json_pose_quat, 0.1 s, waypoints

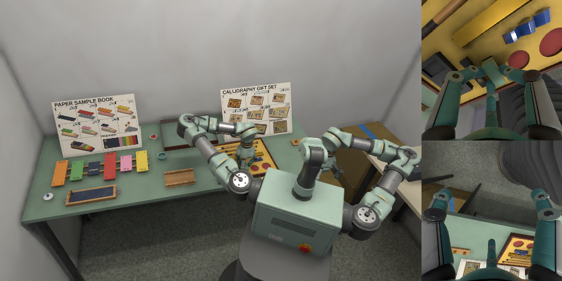R 371 -80 110, 0 0 -100, -32 95 0, 142, tips 0 -82 147, 71 41 147, -71 41 147. L 365 278 41, 2 -1 -100, 58 -82 2, 24, tips 0 23 146, 15 -11 145, -16 -11 144. Base. Camera -673 73 1159, 69 26 -67, 37 -93 1
{"right": {"position": [0.371, -0.080, 0.110], "rotation": [0.000, 0.163, -0.987, 0.000], "gripper": 0.142, "thumb": [0.000, -0.082, 0.147], "index": [0.071, 0.041, 0.147], "middle": [-0.071, 0.041, 0.147]}, "left": {"position": [0.365, 0.278, 0.041], "rotation": [0.010, 0.953, 0.304, 0.008], "gripper": 0.024, "thumb": [0.000, 0.023, 0.146], "index": [0.015, -0.011, 0.145], "middle": [-0.016, -0.011, 0.144]}, "base": [0.000, 0.000, 0.000]}

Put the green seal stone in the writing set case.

{"right": {"rotation": [0.001, 0.156, -0.988, 0.000]}, "left": {"position": [0.365, 0.278, 0.032], "rotation": [0.009, 0.953, 0.303, 0.011], "gripper": 0.010, "thumb": [0.000, 0.016, 0.144], "index": [0.012, -0.007, 0.143], "middle": [-0.013, -0.007, 0.143]}}
